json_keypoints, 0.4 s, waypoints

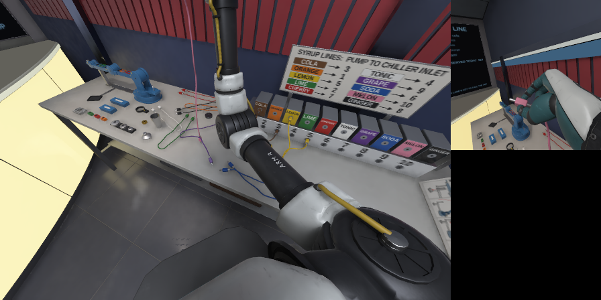R 659 -147 589, 59 68 -44, 78 -32 54, 3, tips 16 33 124, 16 57 125, 7 45 63, -10 43 56, -22 42 51. Base. Head -25 48. Camera 80 -37 600, 58 -28 -76, -42 -91 1
{"arm": {"points": [588.9, -228.6, 641.7, 650.3, -143.1, 583.0, 668.3, -150.5, 595.6], "thumb": [16.0, 32.8, 123.7], "index": [15.9, 57.3, 125.0], "middle": [6.8, 44.9, 63.1], "ring": [-10.4, 43.1, 55.7], "little": [-22.0, 41.6, 51.1]}, "base": [0.0, 0.0, 0.000], "head": [-0.436, 0.838]}

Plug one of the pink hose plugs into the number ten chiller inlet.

{"arm": {"points": [540.1, -264.8, 696.7, 622.5, -180.7, 671.2, 634.5, -191.3, 683.1], "thumb": [16.9, 47.8, 118.7], "index": [19.1, 42.6, 119.1], "middle": [6.8, 44.9, 63.0], "ring": [-10.2, 42.6, 55.8], "little": [-21.6, 41.5, 51.2]}, "base": [0.0, -0.1, 0.000]}
